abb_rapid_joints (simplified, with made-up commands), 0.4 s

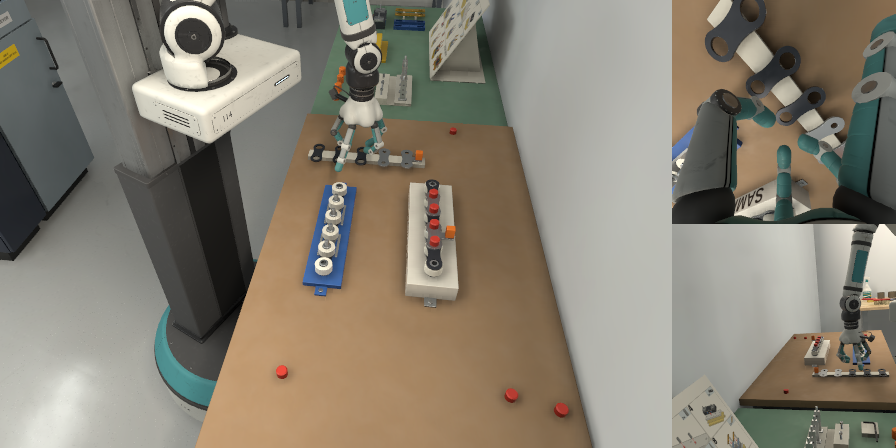R joints -47 32 134 -1 14 26, 302 261 906, 0 -1 -100, 93 37 0, 36, tips 0 -28 133, 113 -37 129, 14 20 133, -14 20 132, -110 -36 132. Torso joints 793. Base. Camera 805 -648 1620, -39 61 -69, 85 53 0
MoveAbsJ [-47.1,31.6,134.2,-0.8,14.3,26.4], v10, fine, tool0;
g_MoveTo 36.2;
Set_thumb [0.0,-28.4,132.7];
Set_index [113.4,-36.7,128.6];
Set_middle [14.5,20.3,132.5];
Set_ring [-14.5,20.2,132.5];
Set_little [-110.0,-35.8,131.9];
Set_torso [793.1];
Set_base [0.0,0.0,0.0];

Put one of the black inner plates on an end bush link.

MoveAbsJ [-48.9,33.2,132.2,0.8,14.8,24.5], v50, fine, tool0;
g_MoveTo 32.1;
Set_thumb [0.0,-24.9,131.2];
Set_index [112.3,-36.7,128.7];
Set_middle [14.4,19.1,132.1];
Set_ring [-14.5,19.1,132.0];
Set_little [-112.9,-36.9,129.0];
